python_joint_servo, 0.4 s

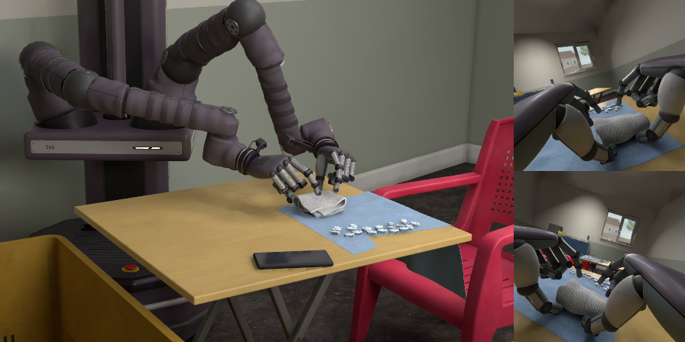R joints -22 100 59 64 7 -31 -65, 517 523 37, 18 68 -71, 68 44 59, 42, tips 15 2 140, 15 83 140, 7 35 78, -9 33 69, -22 32 62. L joints 18 51 -49 123 -37 -91 42, 484 572 37, 69 -11 -72, -68 -43 -59, 41, tips 16 -3 140, 15 -83 140, 6 -35 79, -9 -32 69, -23 -32 62. Torso joints 230. Camera 2419 403 613, -97 0 -26, 0 100 1
right.servo_j([-0.386, 1.749, 1.036, 1.109, 0.130, -0.545, -1.126])
right.gripper.move(0.042)
right.move_thumb(0.015, 0.002, 0.140)
right.move_index(0.015, 0.083, 0.140)
right.move_middle(0.007, 0.035, 0.078)
right.move_ring(-0.009, 0.033, 0.069)
right.move_little(-0.022, 0.032, 0.062)
left.servo_j([0.311, 0.897, -0.862, 2.141, -0.639, -1.585, 0.728])
left.gripper.move(0.041)
left.move_thumb(0.016, -0.003, 0.140)
left.move_index(0.015, -0.083, 0.140)
left.move_middle(0.006, -0.035, 0.079)
left.move_ring(-0.009, -0.032, 0.069)
left.move_little(-0.023, -0.032, 0.062)
torso.move(0.230)

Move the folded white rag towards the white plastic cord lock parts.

right.servo_j([-0.423, 1.678, 0.968, 1.087, 0.376, -0.503, -1.207])
right.gripper.move(0.044)
right.move_thumb(0.015, 0.000, 0.139)
right.move_middle(0.006, 0.035, 0.080)
right.move_ring(-0.009, 0.032, 0.070)
left.servo_j([0.267, 0.853, -0.911, 2.173, -0.701, -1.500, 0.787])
left.gripper.move(0.043)
left.move_thumb(0.015, -0.001, 0.140)
left.move_ring(-0.009, -0.032, 0.070)
